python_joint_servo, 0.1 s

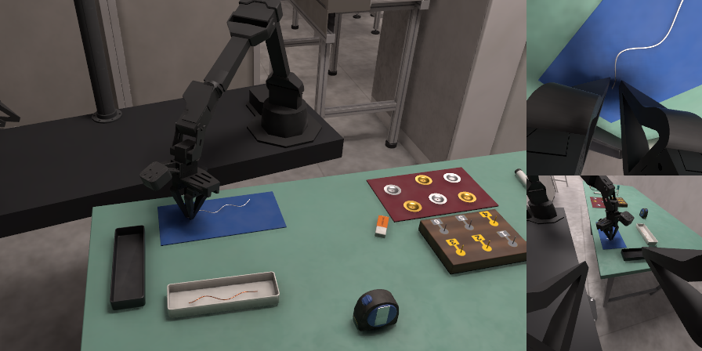R joints 53 -49 148 35 15 120, 214 -213 231, 43 82 -37, 88 -30 36, 66. L joints 51 25 92 -1 52 -13, 370 97 17, 13 -14 -98, 89 44 6, 12. Camera 1199 -75 717, -75 32 -58, 38 92 1
right.servo_j([0.927, -0.848, 2.577, 0.606, 0.268, 2.090])
right.gripper.move(0.066)
left.servo_j([0.882, 0.441, 1.612, -0.016, 0.902, -0.226])
left.gripper.move(0.012)

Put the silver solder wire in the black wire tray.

left.servo_j([0.884, 0.441, 1.612, -0.015, 0.901, -0.226])
left.gripper.move(0.004)
